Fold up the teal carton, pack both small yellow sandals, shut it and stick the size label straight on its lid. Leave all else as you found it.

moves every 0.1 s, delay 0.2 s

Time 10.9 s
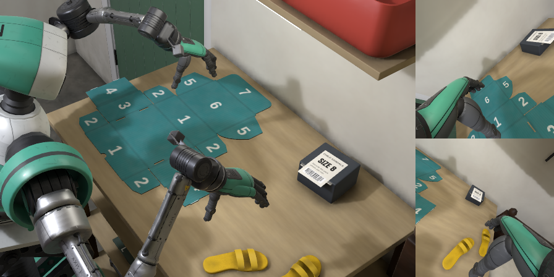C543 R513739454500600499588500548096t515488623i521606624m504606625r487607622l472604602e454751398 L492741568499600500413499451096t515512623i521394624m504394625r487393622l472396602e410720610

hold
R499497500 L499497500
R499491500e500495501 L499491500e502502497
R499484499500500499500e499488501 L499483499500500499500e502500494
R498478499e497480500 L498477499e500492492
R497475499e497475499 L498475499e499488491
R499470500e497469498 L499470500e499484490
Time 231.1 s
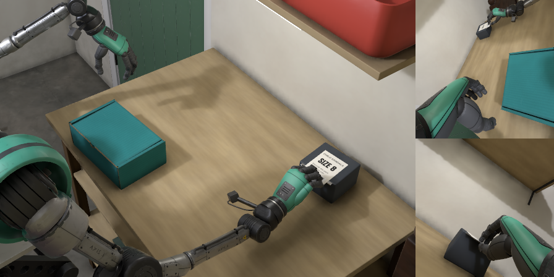C543 R567772507565547560534412532000t515540624i521554625m504555626r488552623l473550609e463753421 L435748583486599501402486511057t515489625i521418625m504417625r488417622l472415609e345730566

Rt501514495i499492497
Re496503505
R500502500e493505509
Re492506510
Re492505510
R499502501500499501500e492505511
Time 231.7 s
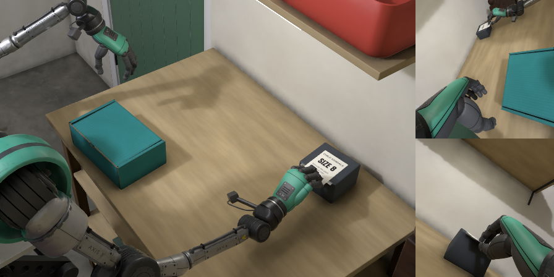C543 R567772507565546560534411532000t515540624i521553625m504554626r487551622l473550609e461755423 L435748583486599501402486511057t515489625i521418625m504417625r488417622l472415609e345730566

Re492504511
Re492504512
Re492504513
R499501500
R499499500
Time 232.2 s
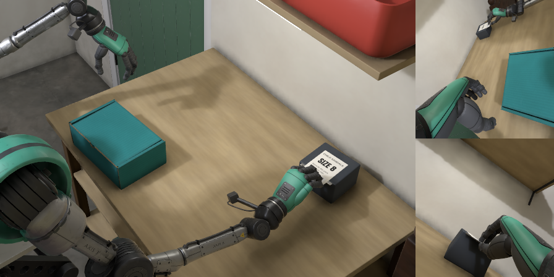C543 R567772507565546561533411532000t515540624i521553625m504554626r487551622l473550609e457757429 L435748583486599501402486511057t515489625i521418625m504417625r488417622l472415609e345730566

R498494499
R497488498
R496482496t502514495r501495498
R495477494
R495471494
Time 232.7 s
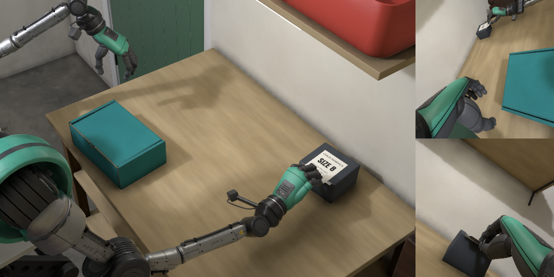C543 R567769507565546561534411532000t515542624i520553625m504553625r487551622l473550609e456758428 L435749583485599501402485511057t515489625i521418625m504417625r488417622l472415609e345730566

R494468495t501512495r500500501
R492468496
R489470497
R480476502t501511496i500492497r500499499
R468484509
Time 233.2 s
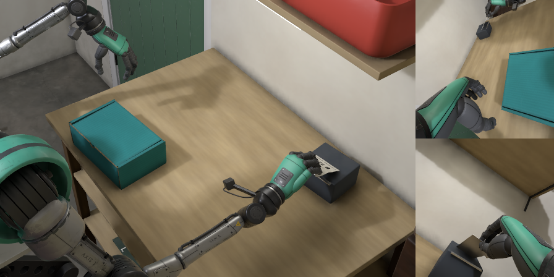C543 R563755504565547560534411532000t515543624i520553625m504553625r488548621l473550609e457757416 L435748583486599501402486511057t515489625i521418625m504417625r488417622l472415609e345730566

R458492516
R453495519
R452496520
R452497520e477510500
R451497520500499500500e477509502
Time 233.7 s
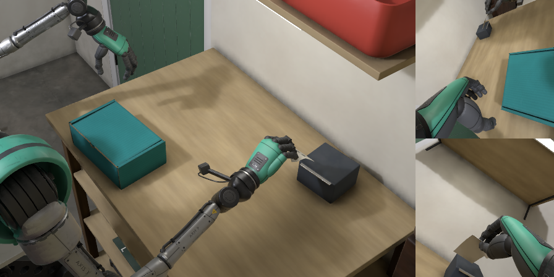C543 R546748509564547561534412532000t515542624i521553625m504553625r488547621l473550609e451759410 L435749583486599501402486511057t515489625i521418625m504417625r488417622l472415609e345730566

R451497520e474510505
R451497520
R451497520
R450497520e473506509
R451498520e482503504
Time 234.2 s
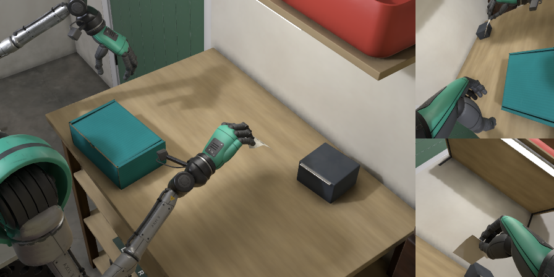C543 R521747520564547561534412532000t515542624i521553625m504553625r488547621l473550609e438765412 L435749583485599501402485511057t515489625i521418625m504417625r488417622l472415609e345730566

R451497520e493501500
R451498520e499500500
R451498520500499500500e502500502
R451497520e501500506
R451497520e502501509
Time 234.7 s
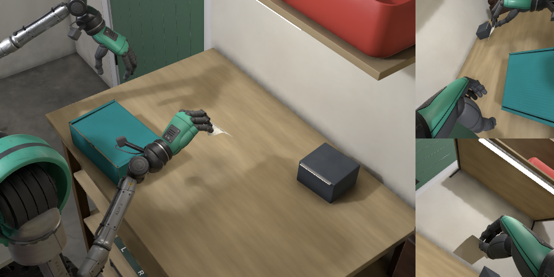C543 R493745531564547561534412532000t515542624i521553625m504553625r488547621l473550609e429767414 L435748583486599501402486511057t515489625i521418625m504417625r488417622l472415609e345730566

R452497520e505500513
R460498517e510499512
R470499512e512498510
R483500507e510499506
R493500503
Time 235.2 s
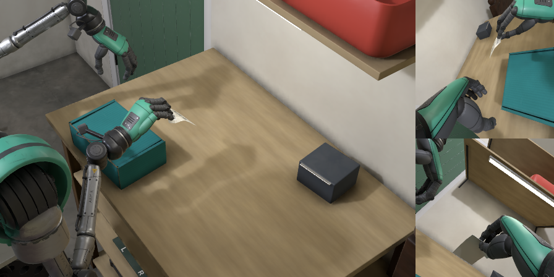C543 R471744540564546561534411532000t515542624i521553625m504553625r488547621l473550609e431767419 L435748583486599501402486511057t515489625i521418625m504417625r488417622l472415609e345730566

hold
hold
hold
B498502500
B494509498
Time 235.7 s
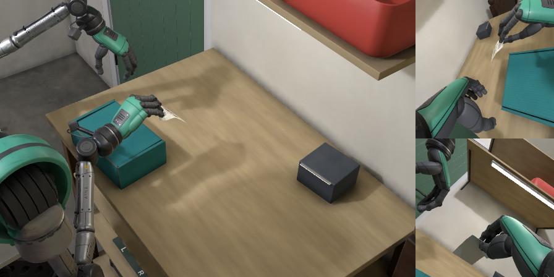C543 R467744542564547561534412532000t515542624i521553625m504553625r488547621l473550609e433767421 L435748583486599501402486511057t515489625i521418625m504417625r488417622l472415609e345730566

B487518497
B481526495
B476532495
B473536494
B472537493
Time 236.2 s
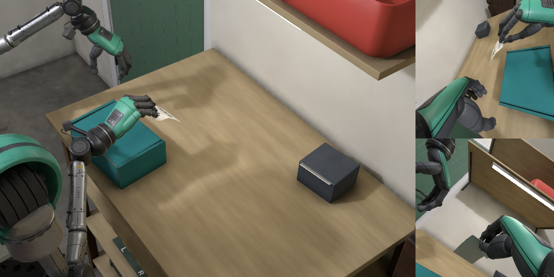C543 R459745542564547561534412532000t515542624i521553625m504553625r488547621l473550609e421767422 L427749584485599501402485512057t515489625i521418625m504417625r488417622l472415609e335730568

B473536493
B476532494
B480527495
B486519496
B492511498
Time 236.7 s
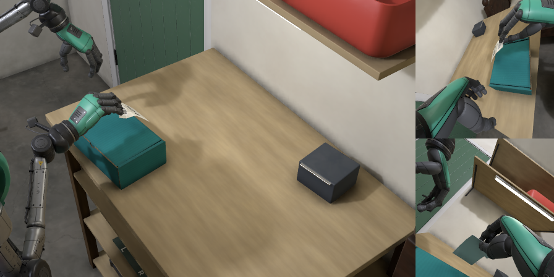C543 R439744544566547559535412531000t515542624i521553625m504553625r488547621l473550609e402767424 L408748587486599501402486514057t515489625i521418625m504417625r488417622l472415609e318730572

hold
Rm501495497
R502500499
hold
hold
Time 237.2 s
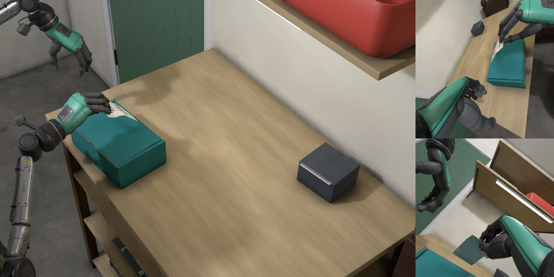C543 R433744545566547559535412531000t515542624i521553625m504553625r488547621l473550609e395767425 L403749587486599502402486514057t515489625i521418625m504417625r488417622l472415609e313730573

hold
hold
hold
R501505500 L506502493
R500511500 L512504486
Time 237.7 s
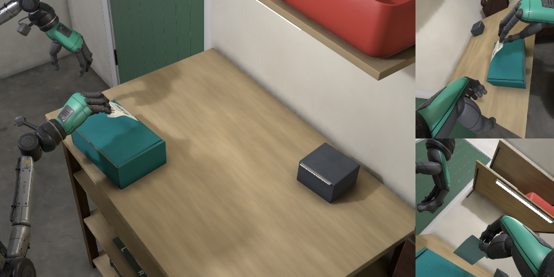C543 R433744545566547559535412531000t515542624i521553625m505553625r488547621l473550609e395767425 L403748587486599502402486514057t515489625i521418625m504417625r488417622l472415609e313730573

R499518499 L521507476
R498521498 L528509469
R497521497 L533511464
R496519496 L535512463
R495517495 L536513465500500499500
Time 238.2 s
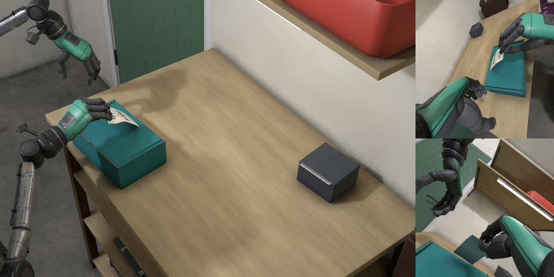C543 R433752544566546559535411531000t515542624i521553625m505553625r488547621l473550609e395767423 L412752577486599502402485514057t515489625i521418625m504417625r488417622l472415609e322733570

R494515495 L536514467
R494513495 L536516469
R495512496499500501500 L535516471
R497509497 L528512477
R498506498 L520508484
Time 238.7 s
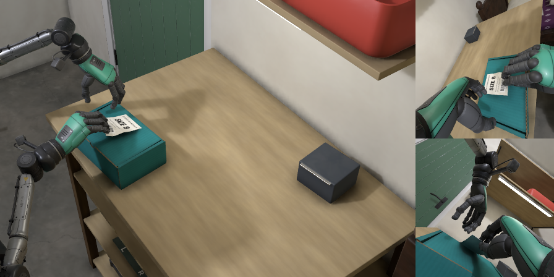C543 R430760542566546559535411531000t515542624i521553625m505553625r488547621l473550609e393767420 L431759560486599502402486514057t515489625i521418625m504417625r488417622l472415609e337735563

Rt502511496i499491497m500496498 L510504492
hold
R499500500
hold
hold
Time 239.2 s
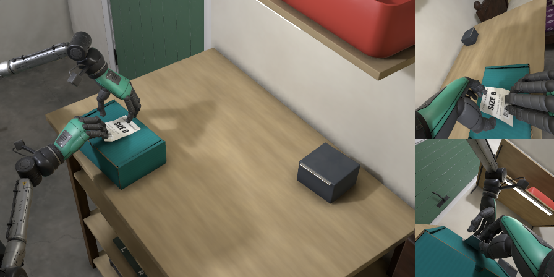C543 R430762541566547559535412531000t516542624i521553626m505553625r488547621l473550609e393767419 L438762554486599502402486514057t515489625i521418625m504417625r488417622l472415609e341735560

hold
L499502500
L499504500500501500500
L498508500
L498510500501501500500
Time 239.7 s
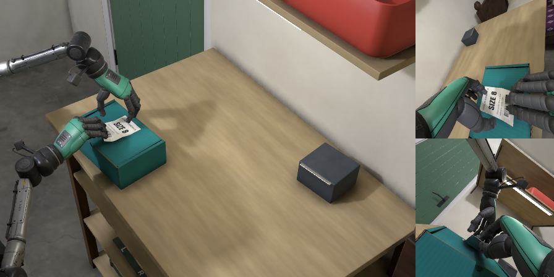C543 R430762541566547559535412531000t516542624i521553626m505553625r488547621l473550609e393767419 L438763554486599502402486514057t515489625i521418625m504417625r488417622l472415609e341735560

L498509500
L499505500
L500503500
L500501500
hold
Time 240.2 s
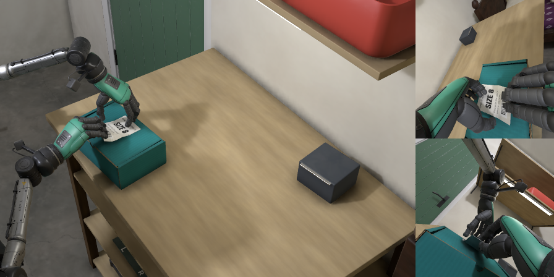C543 R430762541566547559535412531000t516542624i521553626m505553625r488547621l473550609e393767419 L437767554486599503402486516057t515489625i521418625m504417625r488417622l472415609e340737560

hold
hold
hold
L500501500
L500503500
L500504500
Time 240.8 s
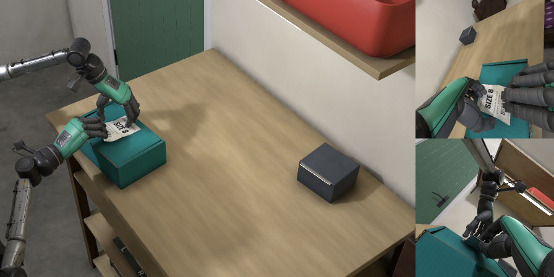C543 R430762541566547559535412531000t516542624i521553626m505553625r488547621l473550609e393767419 L437767554486599503402486515057t515489625i521418625m504417625r488417622l472415609e340737560

L500504500
L500504500
L499504500
L499504500
hold
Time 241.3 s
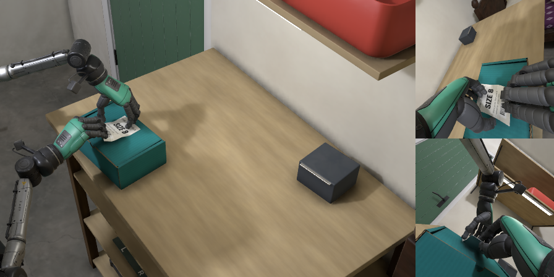C543 R430762541566547559535412531000t516542624i521553626m505553625r488547621l473550609e393767419 L437768554487599503402487515056t515489625i521418625m504417625r488417622l472415609e339737559

Lm500500501
Li500498501
Rt501508497i499493497m500498499
Rt500503499i500498499m500499500 L499505500
Rt500499500i500501500m500501500l500501500
Rt500499500i500501500m500501500r500502500l500502500 Li501497500
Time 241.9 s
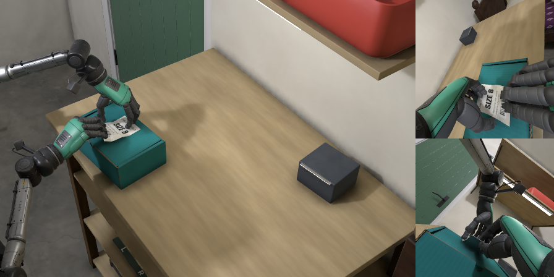C543 R429762541566547559535412531000t516542624i521553625m505553625r488547621l473550609e393767419 L437768554488599503402487515056t515489625i521419626m504418625r488417622l472415609e339738559

Rt500498500i500502500m500502500r500503500l500503500 Lm500499500
Rt500497500i500503500m500503500r500503500l500503500 L499504500i501497499
Rt500494500i500507500m500506500r500508500l500506500 Li501496499
Rt500487500i500510500m500510500r500514501l499513500
Rt500487500l500512500 L500504500
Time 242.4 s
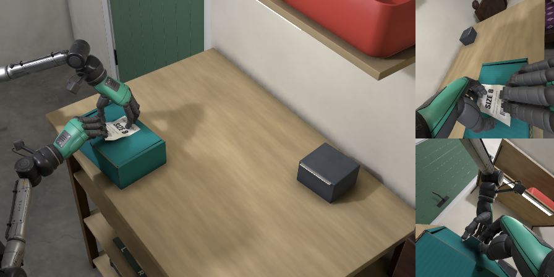C543 R429762541566547559535412531003t515539624i521556626m505556625r488550620l473553609e393767419 L437768554488599503402487515056t515489625i521418625m504417625r488417622l472415609e339738559

Rt499489500r500509501l500508500
Rt499493500l500504500 Li500498501
R500499499
Rt499499500m499500500r500501500 Li499498501m500498501
Rt499501500
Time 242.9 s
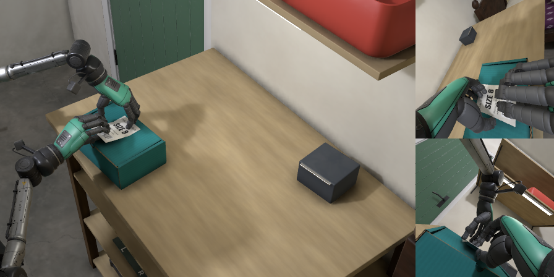C543 R430762541566547559535412531027t516523624i521565626m505565625r488565622l472567609e393767419 L437768554488599503402487516057t515489625i522417625m504418625r488417622l472415609e339738559

Rt499503500 Li499498500
Rt499503500
Rt499503500
Rt500503500
R498500499t500503500 Li499499500
